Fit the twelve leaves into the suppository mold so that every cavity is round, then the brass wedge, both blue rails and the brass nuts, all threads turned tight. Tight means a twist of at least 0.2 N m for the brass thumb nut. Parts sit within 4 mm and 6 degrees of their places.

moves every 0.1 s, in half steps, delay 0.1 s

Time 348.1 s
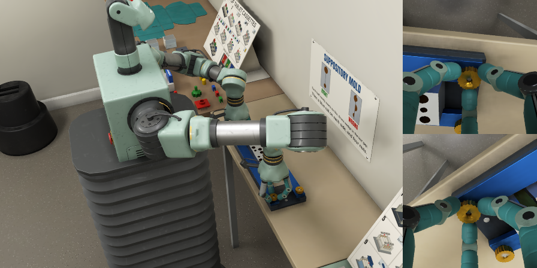C538 R533778522500600500574500567022t500480647i515509646m483509646e544675469 L509778601500600500421500562023t500518647i517491647m482489647e470730658

Ri490494495 Lt500494497i490506495m510506495
R498498499500502500500 L498498499500504500500i491505496
R498498499500540500500e496534476 L498498499500540500500m509505496
R498498499500588500500 L498498499500590500500t500496498i493503497m507504497e518456516
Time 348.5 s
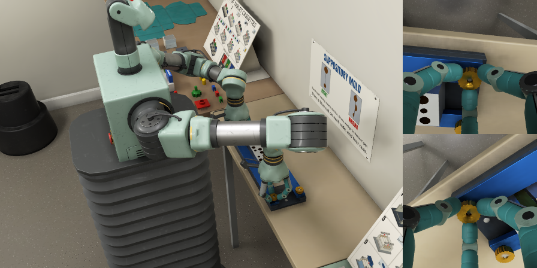C538 R533778522500600500575500566020t500481646i514509646m484509646e544675469 L509778601500600500422500562021t500518646i515492646m483490646e470730658

R498498499500632500500 L498498499500632500500
R498498499500656500500 L498496499500656500500i493504497
R498498499500666500500 L498498501500666500500e527430520
R498498499501670498500m509492495 L498498501498668499500t500494498m509504497
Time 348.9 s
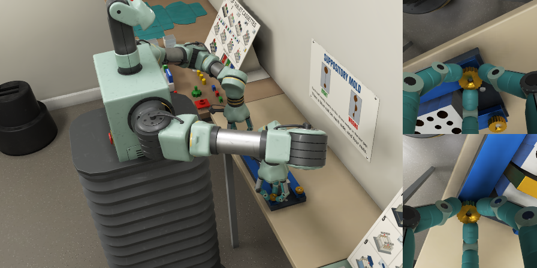C538 R533778522500600500600500508020t500481646i515508646m484510646e544682463 L509778601499600500475500597021t500519646i515491646m483491646e473723661

R498498499501668498500 L498498499498666499500t500493497i492505496m510504496
R498498499501664498500 L498496499498662499500t500492497i490506495m511505495
R498498499500662500500e489544480 L498498499500662500500
R498498501500664500500 L498496499500664500500
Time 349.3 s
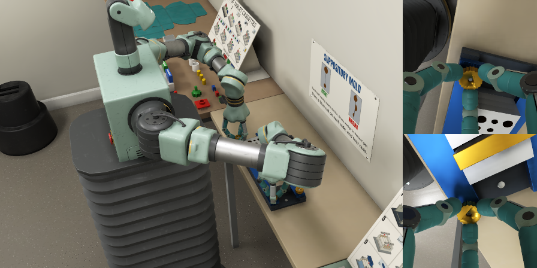C538 R533778522500600500562500422020t500482646i514509646m484510646e541693457 L509778602500600500566500575021t500519646i515492646m484491646e477711663

R498498501500668500500 L498496499500668500500
R498498501501670498500 L498498499500670500500
R498498501501670498500 L498498499500670500500
R498498501501670498500 L496496499500670500500
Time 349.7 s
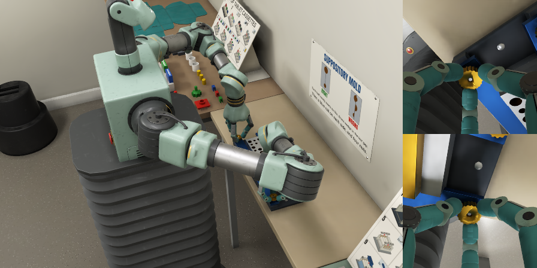C538 R533778522500600500490500400020t500482646i514509646m484510646e540698455 L510778602500600500600500508021t500519646i515492646m484491646e480705663

R498498501501668498500 L496496499500668500500
R498498501501664498500 L496496499500664500500
R498498501501662498500 L496498499499662502500
R498498501501664498500 L496496499499664502500
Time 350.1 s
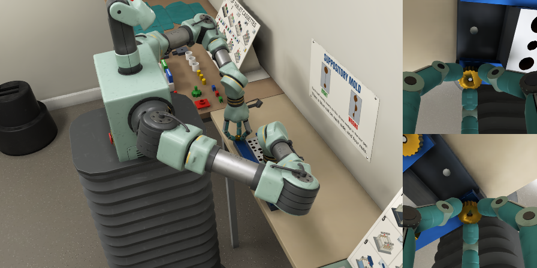C538 R533778522500600499412500453020t500482646i515509646m484510646e536709453 L510778602500600500562500421021t500519646i516492646m484491646e484695662

R499496502502666499500m509490495 L496498499499666502500
R499496502502670499500 L496496499500670500500
R499496502501670498500 L496496499500670500500
R499498502500672500500 L496496501500672500500i489505495m509506496
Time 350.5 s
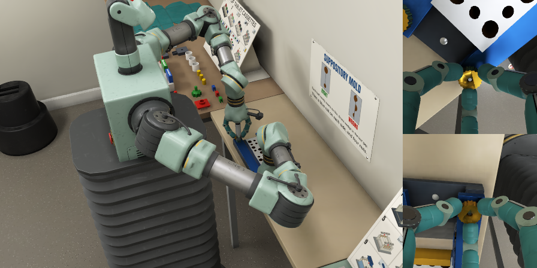C538 R533778522500600500404500527020t500482646i515509646m484510646e533715452 L510778601500600500490500401021t500518646i516492646m484490646e487689660

R499498502500672500500 L496498501500670500500
R499498502501672498500 L496496501499670502500
R499498502501672498500 L496496501499670502500
R499496502501670498500e478546510 L496496501499672502500
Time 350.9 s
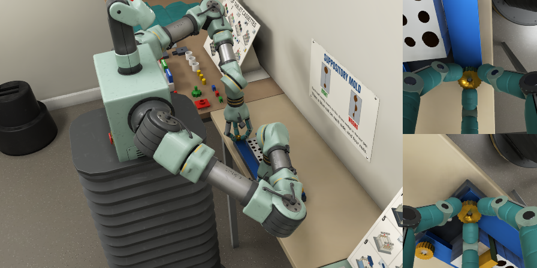C538 R533778522500600500461500592020t500482646i515509646m484510646e529724452 L510778601500600500416500446021t500518646i516491646m484490646e491680657

R500496500500648500500t500505498i494497497m505495497e485530508 L498496501500648500500t500496498i494503497m505504497
R500494500500602500500t500501500i499500500m501500500 L498496501500602500500t500499500i500501500m501500500
R500492500500532500500t500499500i501501500m499501500 L498492501500532500500t500502500i502500500m499499500e501494498
R499490502500452500500t500498500i502501500m497501500 L498490501500454500500t500503500i503499500m498498500
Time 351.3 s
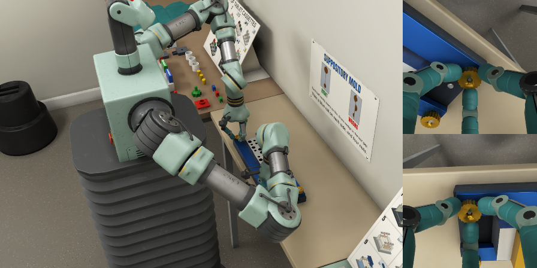C538 R533778522500600500532500595022t500481647i517509647m485511647e526730453 L509778601500600500401500515023t500519646i516490647m483490647e495673652

R498488501500390500500t500497499i502502499m496501499e535438495 L498488501500392500500
R498490501500354500500m497501500 L498492501500354500500
R498492499500338500500 L498494501500338500500t500501500i502499500
R496496499500332500500i502501500 L498496499500332500500t500501500
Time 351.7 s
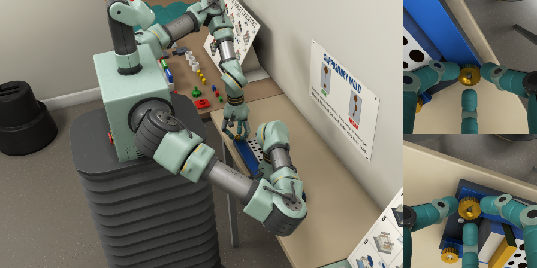C538 R533777522500600500481500598028t500478646i518511646m481512646e530723452 L509777601499600500406499465027t500521646i518490646m481488647e492676655

R496496499500330500500 L498496499502330501500t500501500
R496498499500330500500 L496498499502328501500m499500500
R498498499500330500500 L498498499502328501500t500501500
R498498499500330500500 L498498501501328498500
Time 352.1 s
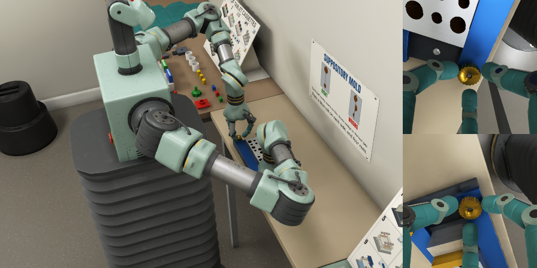C538 R533777522500600500407500537030t500477646i520511646m481512646e535712452 L509777601499600500479500402029t500522646i520489646m480488647e487687660

R498496499500330500500 L498498501501328498500
R498496499500330500500 L496498501501328498500
R498496499498330499500 L496498499500330500500
R498498499498328499500 L498498499500330500500
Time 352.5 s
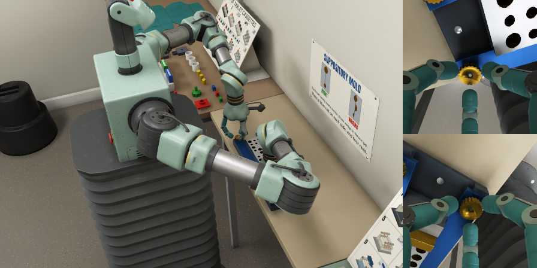C538 R533777522500600500408500461030t500477646i520511646m481512646e537706453 L509777602500600500554500416030t500523646i520489646m480488647e484694663

R498498499500328500500e519440520 L498498499500330500500e480552503
R498498499500328500500 L498498499502328501500
R498496499499332502500 L498498499502330501500
R498496499500336500500e513454520 L498498499502334501500
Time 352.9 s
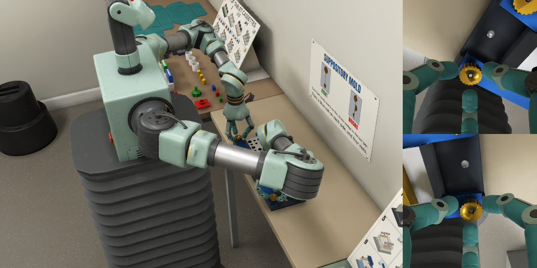C538 R533777522500600500473500404030t500477646i520511646m481512646e540697455 L509777601500600500599500490030t500523646i520489646m480488647e481702664

R499498498500338500500 L498498499500338500500
R499498498500338500500 L498498499500338500500
R498498499500334500500 L498498499501334498500
R498496499500332500500 L498498499502332501500
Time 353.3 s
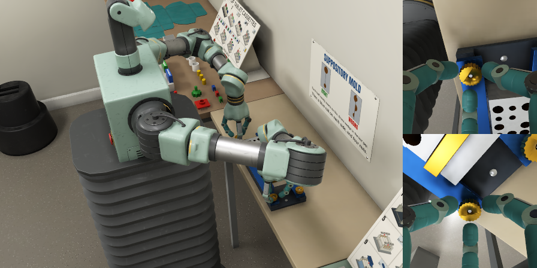C538 R533777522500600500555500417030t500477646i520511646m481512646e542690458 L510777601500600500573501569030t500523646i520489646m480488647e477711663

R498496499500330500500 L498498499502330501500
R498498499498330499500 L498498499500330500500
R498498499498328499500 L498500499500328500500
R498502499498330499500 L496502499501328498500
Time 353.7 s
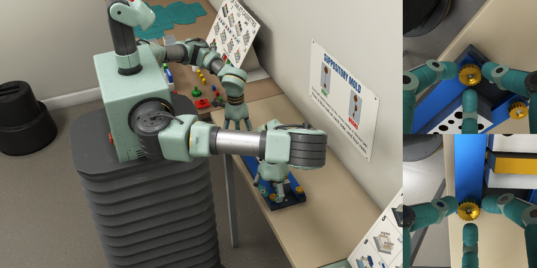C538 R533777522500600500600500490030t500477646i520511646m481512646e543682463 L510777601500600500492500600030t500523646i520489646m480488647e474720662

R498504499500344500500t500504500i496498500m504497500 L496506499500344500500t500496500i496502500m504503500
R498506499499388502500 L496506499500388500500
R499506498 L498506499m504502500
Rt500499500i496498500e501504502 Lt500496500i496502500
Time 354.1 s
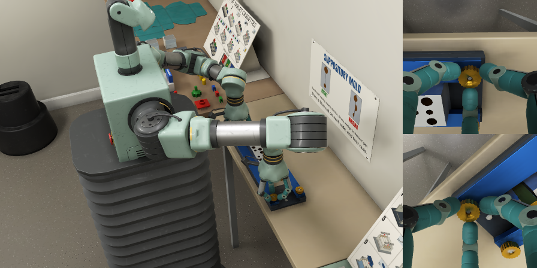C538 R533778522500600500577500564024t500480646i517510646m483510647e544674469 L509778601500600499424500565024t500519646i517491646m482490647e470729659

Ri496498500m500500499 Lt500496500i500499500m500500499
R498500499t500499500i496498500 Lt500499500i498501499m503502499
Rt500503499i498498498m504498498 Lt500497498i494503497m507505497
Rt500507498i494496496m508495497 Lt500494497i489506495m512508495
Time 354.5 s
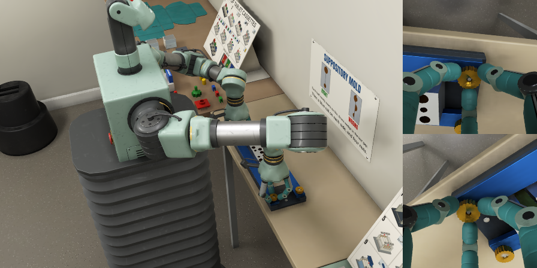C538 R533778522500600500574500567023t500478646i515509647m483510646e544675469 L509778601500600500421500562023t500518647i516490647m483489647e470730659

Ri495497497m507496498 Lt500493496i488506494m512508494
R496498499501514498500i493496497m507496497e499516489 L498498499502514501500i489506495
R496498499501560498500m507495497e496540472 L498498499500554500500m510507495
R498498499501608498500t500506498 L498498499500598500500e520452516
R498498499500644500500t500506497i493496496 L498498501500632500500i491506495
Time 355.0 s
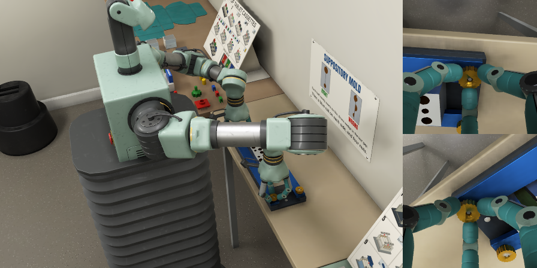C538 R533778522500600500583500556021t500480646i515508646m485510646e544679466 L510778601500600500430500571020t500518646i515491646m484491646e471727659

R498498499500660500500t500507497i492495496m508493496 L498498501500648500500
R498498499500668500500t500508497i491495495m510492495 L498498501500652500500
R498498499501668498500t500508497i490495495 L498498501500654500500
R496498499501666498500 L498498501498650499500e524442511
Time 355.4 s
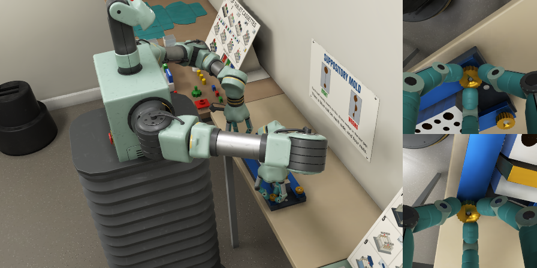C538 R533778522500600499599500488020t500481646i515508646m485510646e543686461 L509778601500600500488500599020t500518646i515492646m483491646e474720662

R496498501501662498500e490546478 L498498499498648499500
R498498501502662499500m510491494 L498498499500648500500
R498498501502666501500 L498498499500650500500
R498498501502668499500 L498498499500654500500
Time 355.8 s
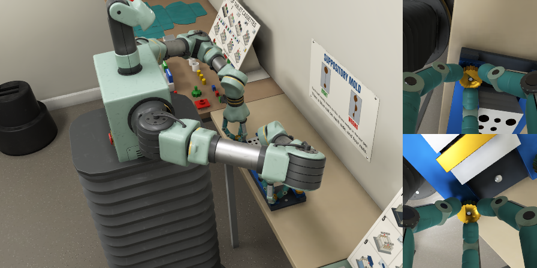C538 R533778522500600500546500411020t500481646i514509646m485510646e540695456 L509778601500600500569500572020t500519646i515492646m484491646e478709663

R498498501500670500500 L498498499500656500500
R497496503501670498500 L498498499500656500500
R497498503500672500500 L498498499500656500500
R499496504501672498500 L498498499500656500500
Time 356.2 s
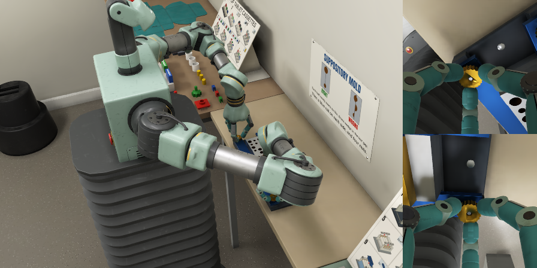C538 R533778521500600500471500404020t500481646i515509646m485510646e538702454 L509778602500600500600500510020t500519646i515492646m484491646e481704663

R499498502501672498500 L496498499499656502500
R499496502501670498500 L496498499499656502500
R499496502501670498500 L496498499499656502500
R499496502501670498500 L496498499500658500500
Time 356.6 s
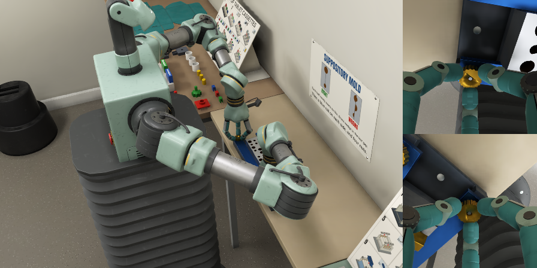C538 R532778522500600500407500463020t500481646i515509646m485510646e535710452 L510778602500600500575500434020t500519646i515492646m484491646e484696662

R501498502501672498500 L496498499500650500500t500494498i493504497m508504497
R501496502501672498500 L496496499500612500500t500498499i498502499m503501499
R501496502501672498500 L498494499500562500500t500501500i501502500m500498500
R502496501501672498500t500507497m509490494 L498492499500502500500t500503500i503502499m498496500
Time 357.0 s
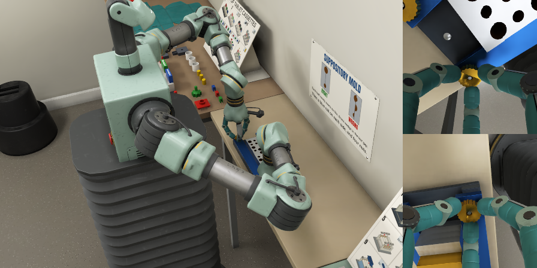C538 R532778522500600500413500550020t500481646i515509646m485510646e532719452 L509778601500600500508500400020t500518646i515488646m484493646e487689661

R502498501500672500500 L498490499500456500500t500503500i503502499
R500498500500672500500e474548509 L498494499500426500500i502502499m498498500
R500496500500664500500t500505498i492496496m507493496e481534507 L498500499500418500500t500501500i502500500m498499500
R500494500501622498500t500502499i497499499m502498499 L498508499500436500500i502499501
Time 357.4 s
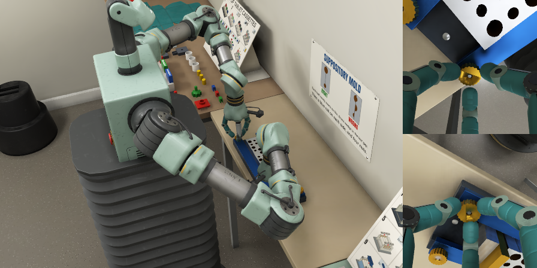C538 R533778522500600500485500599020t500481646i515508646m485509646e527727453 L509777602500600500515500401026t500521646i518490646m482490646e487689661

R498494499501564498500t500499500i501501500m499501500 L498512499500460500500t500498501i498500501m503502500
R498490499501482498500t500498500i502501500m498501500 L498512499t500497501i497501501
R498488499500412500500t500498500i502502500m497501500e530448496 L498508499
R498488499500364500500e539428494 Lt500501500i499500500m504502500
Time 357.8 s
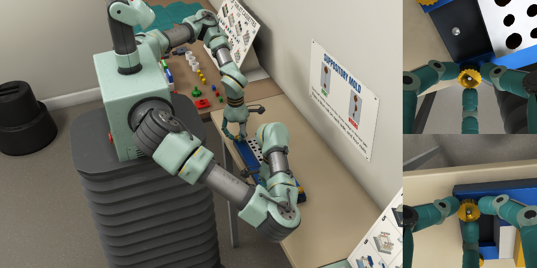C538 R533778522500600500531500595024t500479647i517509647m484511646e526729453 L509779601500600500542500409024t500520646i518490647m483491646e486693661

R498492499500342500500i502502500m498501500 Lt500498499i496502498m503502499
R498496499499334502500m498501500 Lt500494497i492504496m507504496
R498496499499332502500 Lt500490496i488507494m511506494
R499498498500330500500m498500500
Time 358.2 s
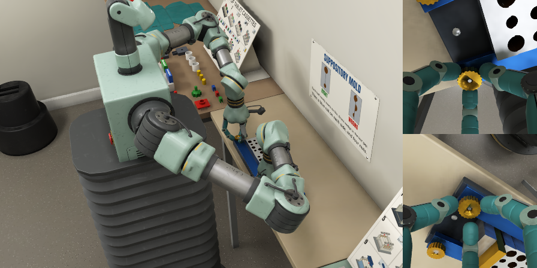C538 R533777522500600500458500591028t500478647i519511646m482511646e532719452 L509780601499600500543500410022t500520646i517490646m484491646e485694661

R496498499500330500500 Lt500492497
R496498499500330500500 Li490506495
R496496499500330500500i501500500
R498496499500328500500
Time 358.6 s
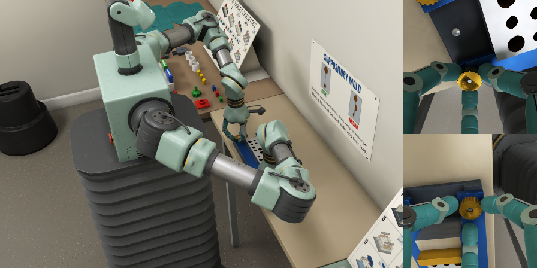C538 R533777522500600500401500514029t500478647i519511646m480511646e536709452 L509780601500600500543500410021t500519646i516491646m485491646e485694661

R498496499500328500500
R498498499500328500500
R498498499500330500500
R498498499500330500500e519438520
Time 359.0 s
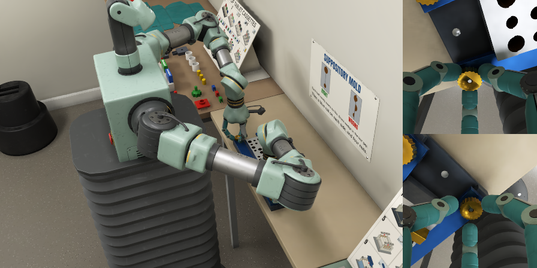C538 R533777522500600500428500431030t500478647i520511646m480511646e539700454 L509780601500600500543500410021t500519646i516491646m485491646e485694661

R498496499500330500500
R498496499500334500500e515448521
R498496499500338500500
R499498498500338500500
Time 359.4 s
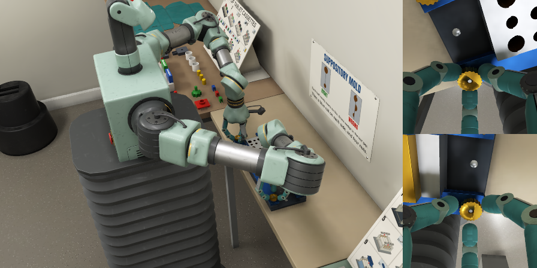C538 R533777522500600500497500400030t500478647i520511646m480511646e541693457 L509780601500600500543500410021t500519646i516491646m485491646e485694661

R499498498500336500500
R498498499500332500500
R498498499500330500500
R498496499500330500500
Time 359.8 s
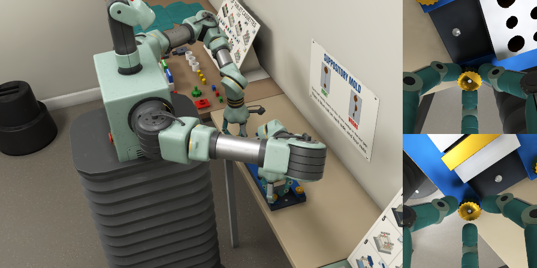C538 R533777522500600500581500441030t500478647i520511646m480511646e543685461 L509780601500600500543500410021t500519646i516491646m485491646e485694661

R498496499500330500500
R498500499500330500500
R498504499500332500500t500502500i498499500m501499500 Li489505495m509506495
R498506499498370499500t500505500i496498500m503498500
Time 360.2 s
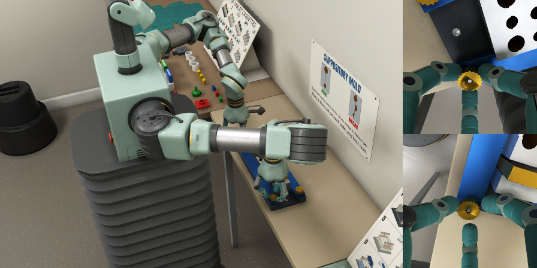C538 R533777522500600500597500526030t500478647i520511646m480511646e544677466 L509780601500600500543500410021t500519646i516491646m485491646e485694661

R498506499500418500500
Rt500502500i496498500m504498500e502500509
R498500499500486500500t500499500i496498500m504498500
Ri496498500m500501500
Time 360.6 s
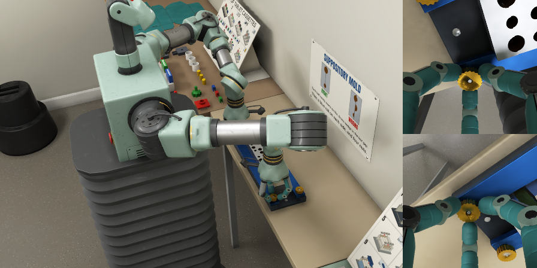C538 R533778522500600500576500565023t500480647i517509646m483510646e544674469 L509780601500600500543500410021t500519646i516491646m485491646e486694661

Rt500503499i499500500m501500500
Rt500507498i495497498m505497498
Rt500508497i494497496m506496497
R499500498500502500500t500508497i493496496m508495496
R498500499500538500500e498526485
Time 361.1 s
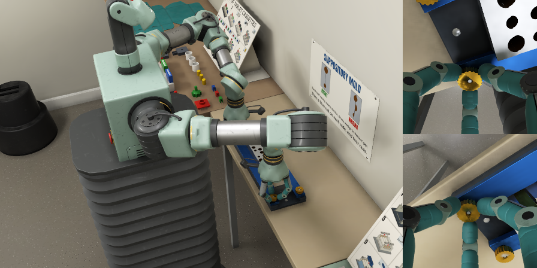C538 R533778522500600500574500567021t500480647i515509646m484510646e545675469 L509780601500600500543500410021t500519646i516491646m485491646e485694661

R498498499501584498500
R498498499501626498500m506495497
R498498499501648498500
R498498499500656500500t500508497i492496496m507494496
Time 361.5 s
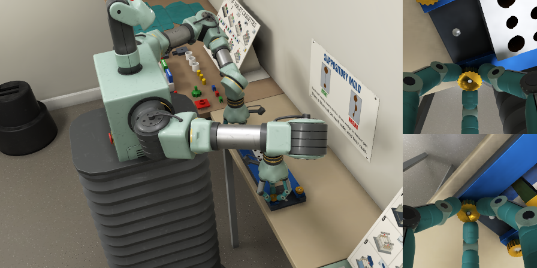C538 R533778522500600500592500540021t500481647i515508646m485510646e544679466 L509780601500600500543500410021t500519646i516491646m485491646e486694661

R498498499500660500500t500509496i491495495m508493495
R498498499500662500500t500509496i490494495m509492495
R498498499501662498500
R498498499501662498500
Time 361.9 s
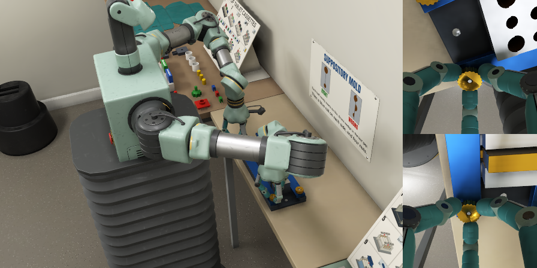C538 R533778522500600500592500460020t500481646i514508646m484510646e543687460 L509780601500600500543500410021t500519646i516491646m485491646e485694661

R496498499501662498500
R496498501501662498500
R498498501501662498500
R498498501502662501500
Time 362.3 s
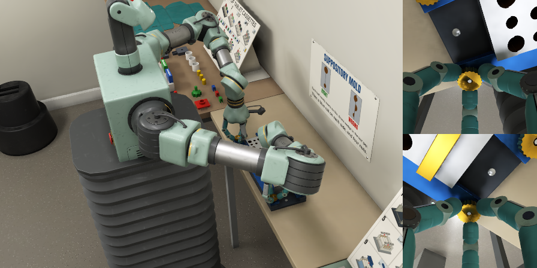C538 R533778522500600499530499405020t500482646i514508646m484510646e540696456 L509780601500600500543500410021t500519646i516491646m485491646e485694661

R498498501502662501500
R498498501501662498500
R498498501501662498500
R497498503501662498500
